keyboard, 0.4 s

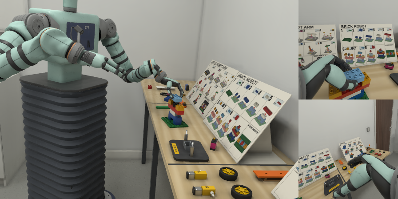R -100 153 827, 61 54 58, 69 0 -72, 75, tips 13 -4 105, 18 83 105, 3 84 105. L 152 329 1221, 20 72 -66, -96 0 -29, 27, tips 13 -18 104, 18 -58 105, 3 -59 105. Base. Camera 464, 2 28 96, 100 -7 0

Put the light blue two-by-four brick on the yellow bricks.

L> f1 x15 thumb 0 1 0 index 0 -2 0
